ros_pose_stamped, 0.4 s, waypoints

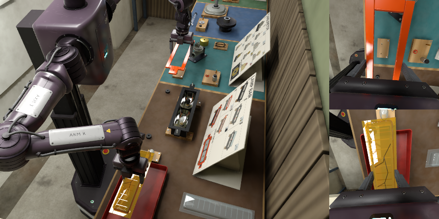R 269 -384 101, 0 1 -100, 98 -21 0, 58. L 422 355 157, 0 0 -100, 98 -21 0, 97. Base. Camera 415 -850 950, -5 69 -72, 100 7 0
right_pose: {position: {x: 0.2687, y: -0.3841, z: 0.1007}, orientation: {x: -0.778, y: -0.628, z: 0.000, w: 0.003}}
right_gripper: {position: 0.0575}
left_pose: {position: {x: 0.4225, y: 0.3547, z: 0.1575}, orientation: {x: -0.779, y: -0.627, z: 0.001, w: 0.001}}
left_gripper: {position: 0.0973}
base: {forward: 0.0000, left: 0.0000, turn_left: 0.000}

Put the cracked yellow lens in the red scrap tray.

right_pose: {position: {x: 0.2529, y: -0.4217, z: 0.0849}, orientation: {x: -0.779, y: -0.628, z: 0.001, w: 0.000}}
right_gripper: {position: 0.0516}
left_pose: {position: {x: 0.4228, y: 0.3548, z: 0.1583}, orientation: {x: -0.779, y: -0.627, z: 0.001, w: 0.001}}
left_gripper: {position: 0.0886}
base: {forward: 0.0000, left: -0.0001, turn_left: 0.000}
